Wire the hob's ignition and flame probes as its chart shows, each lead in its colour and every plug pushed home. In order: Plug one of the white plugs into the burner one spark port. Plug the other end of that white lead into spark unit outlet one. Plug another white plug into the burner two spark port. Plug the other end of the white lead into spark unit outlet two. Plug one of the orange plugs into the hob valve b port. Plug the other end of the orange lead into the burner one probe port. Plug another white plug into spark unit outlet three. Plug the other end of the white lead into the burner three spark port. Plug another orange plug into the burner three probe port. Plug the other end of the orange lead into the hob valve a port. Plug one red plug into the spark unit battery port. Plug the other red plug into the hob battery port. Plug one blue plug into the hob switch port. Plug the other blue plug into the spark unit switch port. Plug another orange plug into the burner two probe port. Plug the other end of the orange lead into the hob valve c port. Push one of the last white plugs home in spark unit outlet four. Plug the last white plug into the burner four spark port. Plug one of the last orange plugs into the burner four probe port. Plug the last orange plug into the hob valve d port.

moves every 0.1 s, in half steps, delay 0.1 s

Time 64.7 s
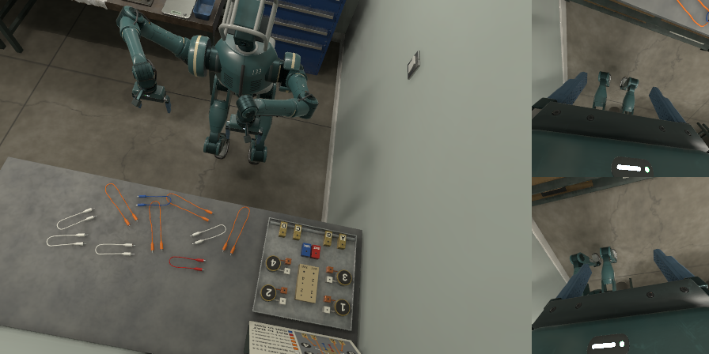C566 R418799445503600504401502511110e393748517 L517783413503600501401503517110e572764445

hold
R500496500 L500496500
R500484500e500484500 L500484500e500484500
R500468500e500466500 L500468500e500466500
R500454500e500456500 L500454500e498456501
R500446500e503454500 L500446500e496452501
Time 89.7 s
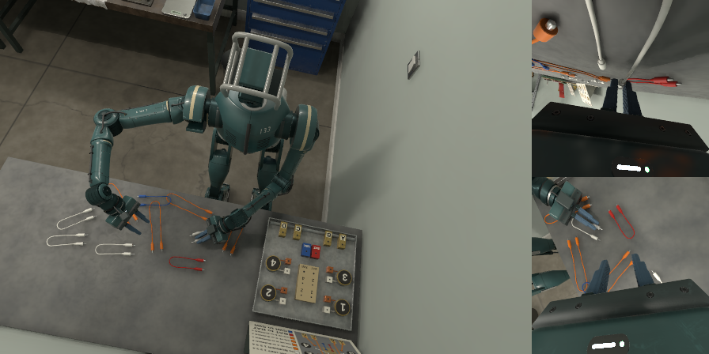C566 R429813321549584478457502410040e387773412 L472848329423556471533496406011e562842394

L498440504502506499500
L500440506502508499500e497484469
L498440507502510499500
L497442505500512497500
L495440504500512497500
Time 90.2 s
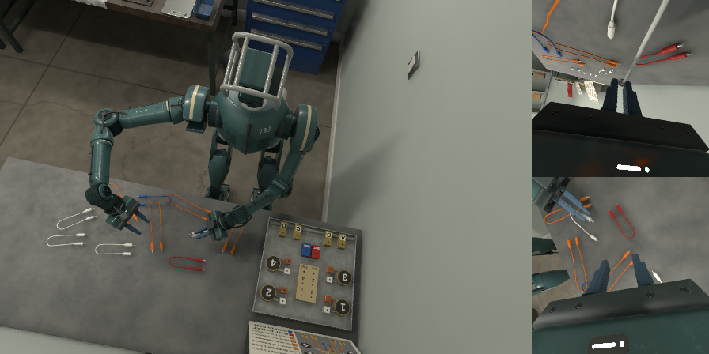C566 R429813321549584478457502410040e387773412 L472831330421558477526497403011e560838387

L495440507502512496500
L495440507502514496500
L495440507502514496500
L495442507502514496500
L494442505500514494500e486460459
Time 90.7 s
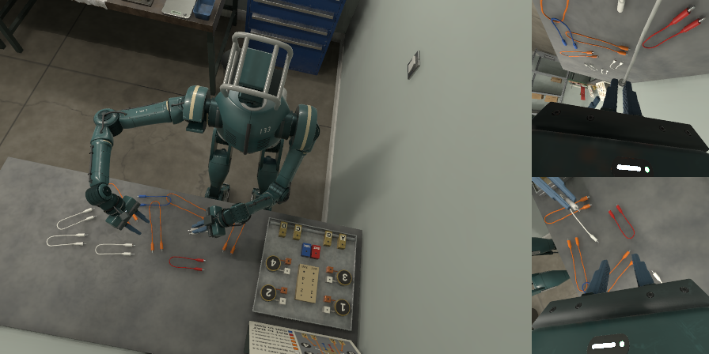C566 R429813321549584478457502410040e387773412 L471814332422561488513497401011e555830377

L495442504500512494500
L497440503500512497500
L494440502500512497500
L493442504500512497500
L493442504500510497500e490450467
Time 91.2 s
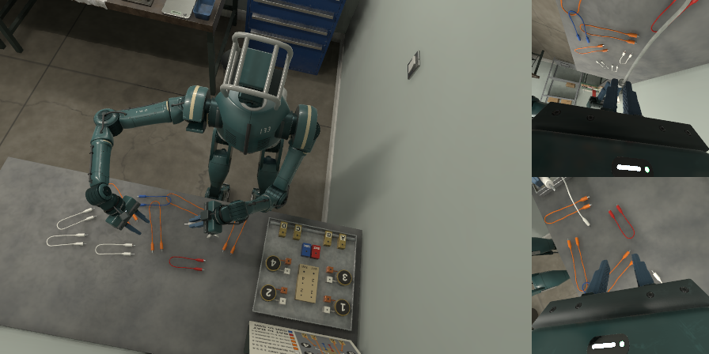C566 R429813321549584478457502410040e387773412 L470798333423564497501497400011e551819367

L493440504500510497500e502442459
L493442504500510494500e503438461
L491442502499510496500e504434462
L491440502500510497500
L493440501500510497500e498434476
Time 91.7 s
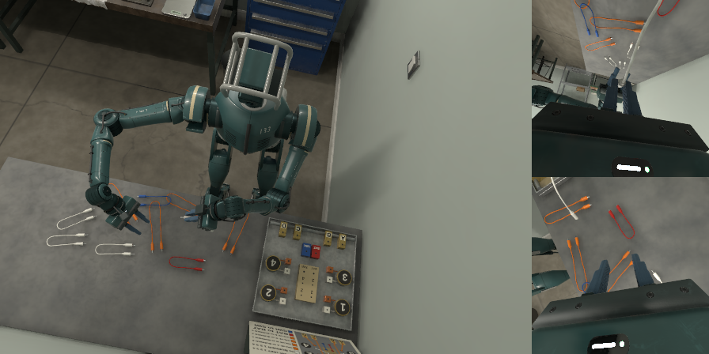C566 R429813321549584478457502410040e387773412 L468782333426567505491497400011e550803357

L491442502500510497500e500430476
L490442501500510497500e500428479
L491448502500510497500e500434484
L494458502499508498500
L496468501499504498500e496462495
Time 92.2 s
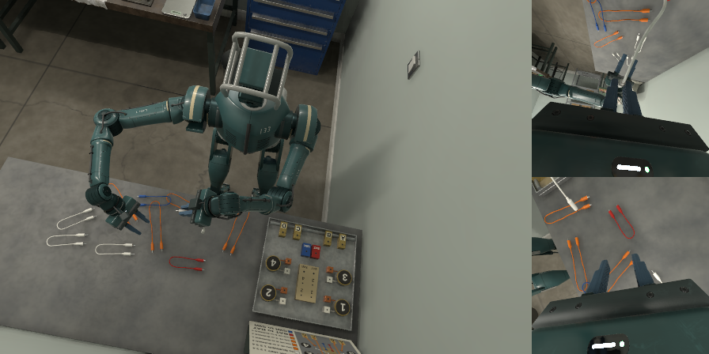C566 R429813321549584478457502410040e387773412 L466766334429569512481498402011e549784351

L496478501499504498500
L497488500500502500500
hold
hold
hold
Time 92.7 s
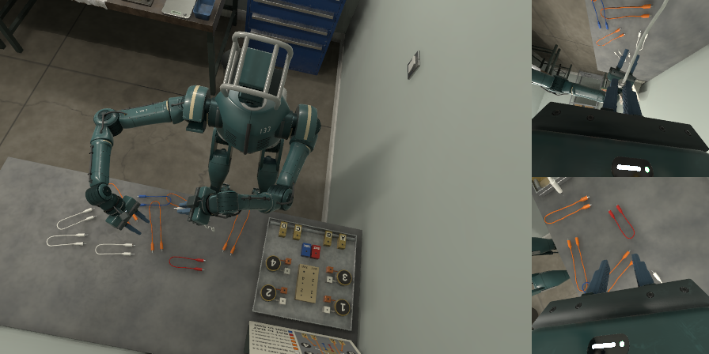C566 R429813321549584478457502410040e387773412 L465762334430570513479498402011e548778351

hold
hold
hold
hold
hold
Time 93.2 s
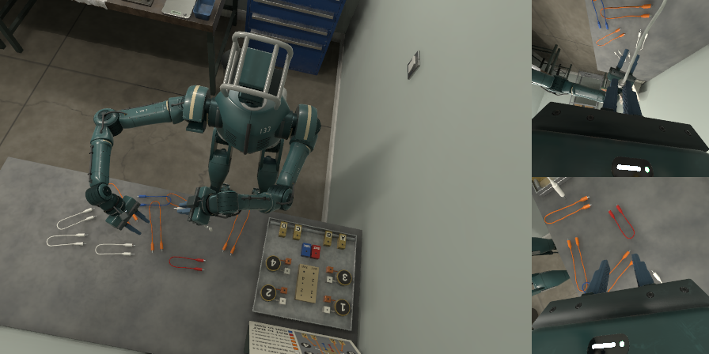C566 R429813321549584478457502410040e387773412 L465762334429570513479498402011e548778351

hold
hold
hold
hold
hold
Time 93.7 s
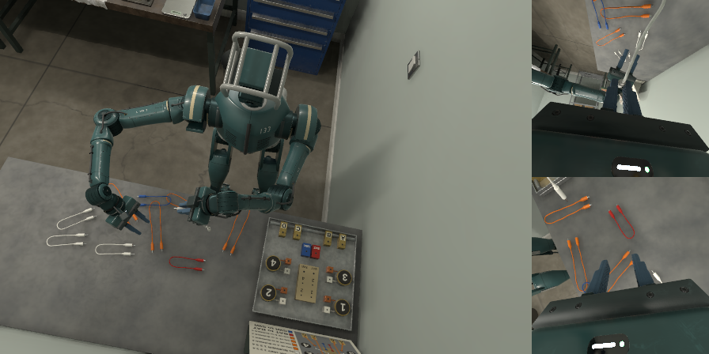C566 R429813321549584478457502410040e387773412 L465762334429570513479498402011e548778351

hold
hold
hold
hold
hold
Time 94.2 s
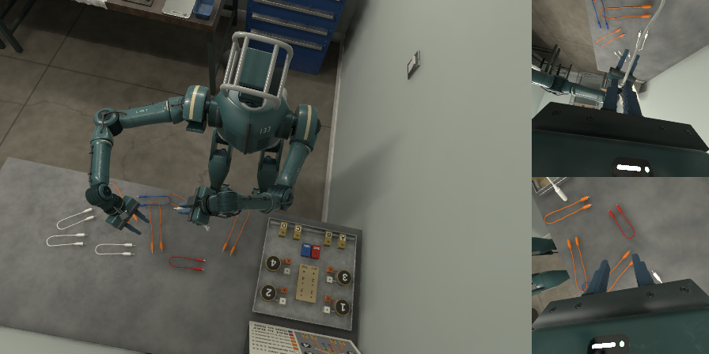C566 R429813321549584478457502410040e387773412 L465762334429570513479498402011e548778351

hold
hold
hold
hold
hold
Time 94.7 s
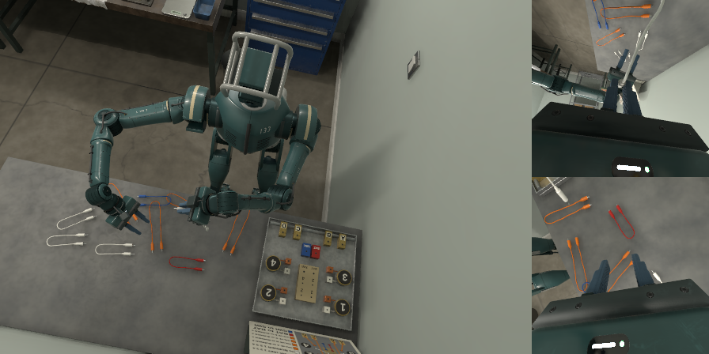C566 R429813321549584478457502410040e387773412 L465762334429570513479498402011e548778351

hold
hold
hold
hold
hold
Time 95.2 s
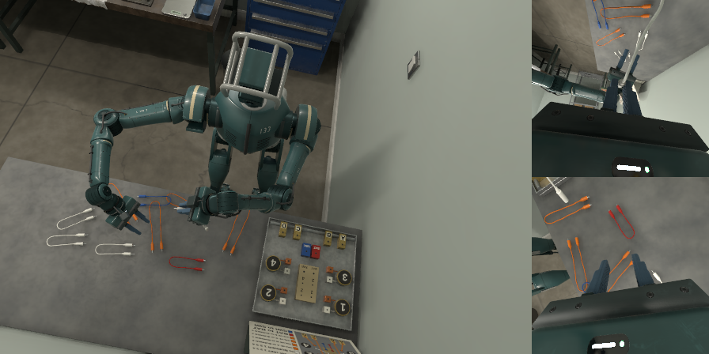C566 R429813321549584478457502410040e387773412 L465762334429570513479498402011e548778351

hold
hold
hold
hold
hold
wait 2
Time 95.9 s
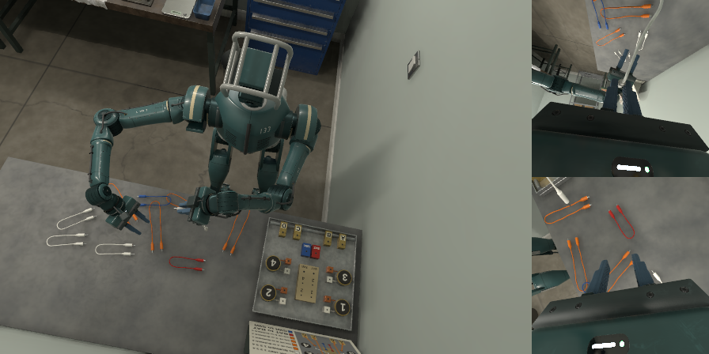C566 R429813321549584478457502410040e387773412 L465762334429570513479498402011e548778351

hold
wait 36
R505502506500502500500
R512502514500506500500
R517504523501510502500
R523506527501512502500
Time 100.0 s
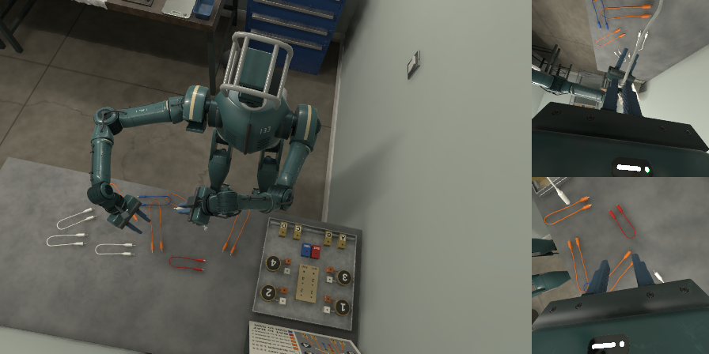C566 R430813323549584477455502411040e386773414 L465762334429570513479498402011e548778351

R530510535501516502500
R537510540501518502500
R541510541501520502500
R541510539501520502500
R544512536501522502500
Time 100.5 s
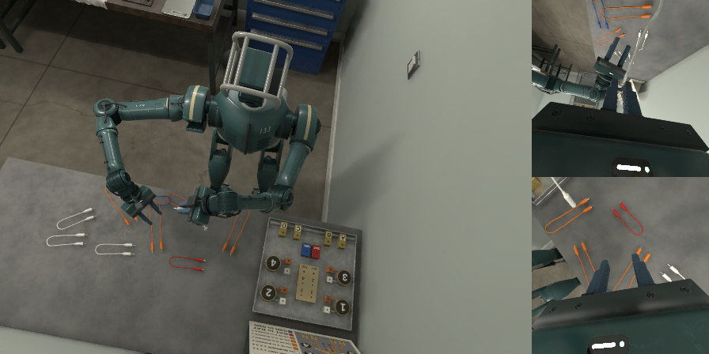C566 R438816332543585471441502419040e384772423 L465762334429570513479498402011e548778351

R544512533501522502500
R546510529503522500500
R546510526503524500503
R551512525503524500500
R552512521503524500497
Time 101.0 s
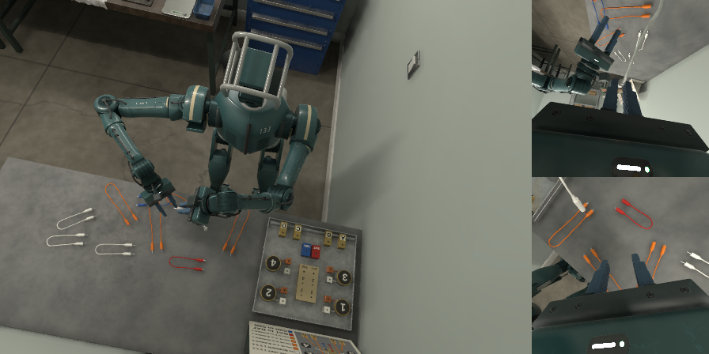C566 R450819340534586463425502434040e384772426 L465762334429570513479498402011e548778351

R554514514503524500500
R555514508501524502500
R556510504501524502500
R555508500503524500500e524506421
R556510494503522500500
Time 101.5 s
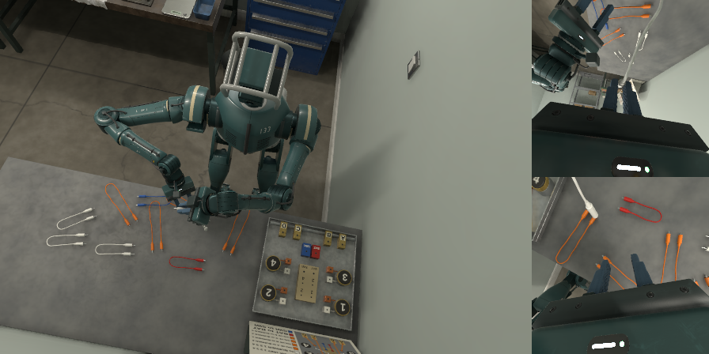C566 R464822344524587458412502453037e386775413 L465762334430570513479498402011e548778351

R555510487500520500497
R547510475500518500500
R539508459500514500500
R532506449500510500500
R525504447
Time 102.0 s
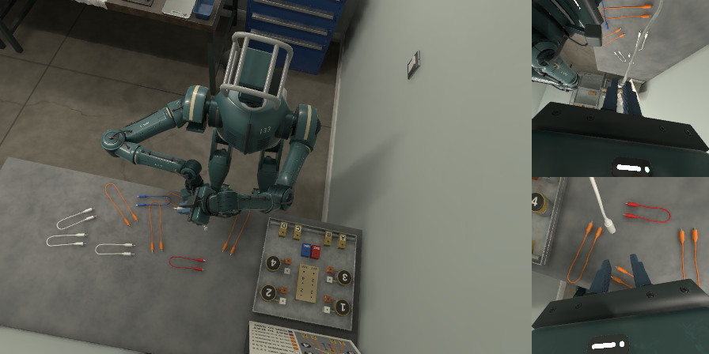C566 R477825338516588455405502469034e397778392 L465762334430570513479498402011e548778351

R518502453500502500500e524496469
R514500461499500498497
R511498470499500498507
R505500478
hold
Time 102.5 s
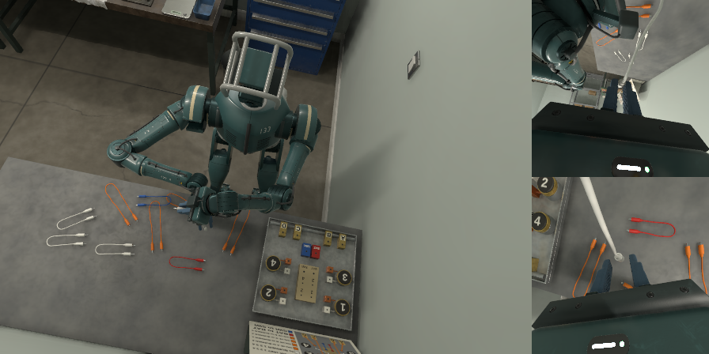C566 R482825326515588455404502472031e403778383 L465762334429570513479498402011e548778351

R500500497
hold
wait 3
R500500500500500500468
hold
hold
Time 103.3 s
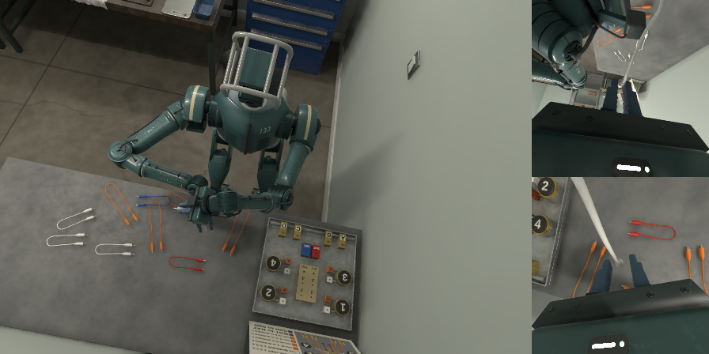C566 R482825324516588455404502472028e404778382 L465762334429570513479498402011e548778351

hold
hold
hold
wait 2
R497498500 L507500499500504497500e512488495
R493496501500498500500 L519502497499508493500
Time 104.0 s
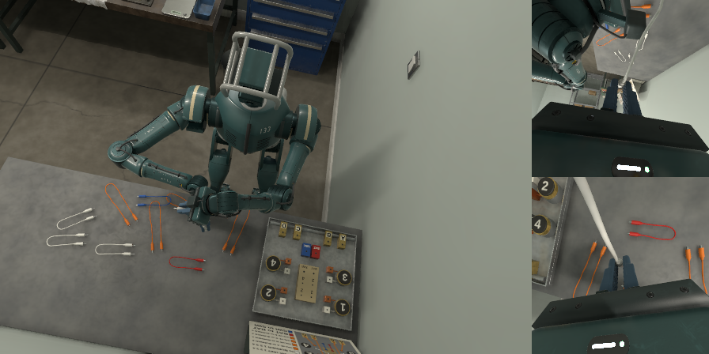C566 R482825324516588455404502472011e404778382 L465762334429570513479498402011e548778351

R492496499 L529504494498514491500e522478492
R489494499500498500500 L534506494497520490500
R487492498500496500500 L545510491495522485500e522472492
R486492496500494500500e497500508 L551510488496526483500e525464492
R489492494500494500500 L555512484494528481500e525458495
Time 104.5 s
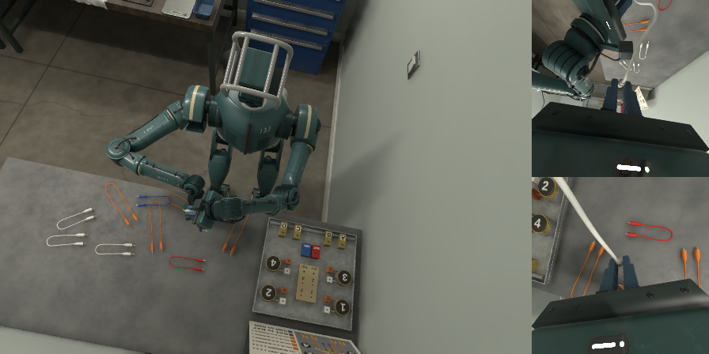C566 R479824324517588455405502470011e402777385 L474764332439576521465498406011e554772348

R491492492500494500500 L555516481493526482500e522462495
R492490491499494498500 L555516481493526482500e520466499
R494490490499494498500e494488505 L552514481490526482500e516466500
R494490487500494500500 L551516480489526481500e513468502
R497488487500492500500 L551518480489526481500e513470502
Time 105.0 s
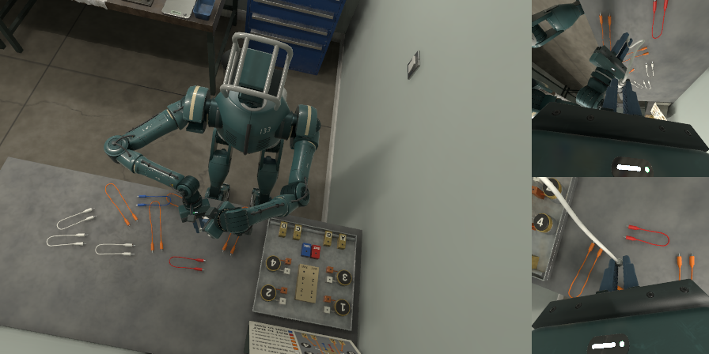C566 R477822322520587456407503464011e400777387 L490767327459587528442499419011e560762348

R498488486500492500500 L551520477487524482500e517474501
R498488486497492500500 L550520475486524483500e520476501
R500488484497492500500 L549520474483524483500e520476501
R500488484499492498500 L547520475483524483500e521478503
R501488483500492500500 L546522474483524483500e523482502
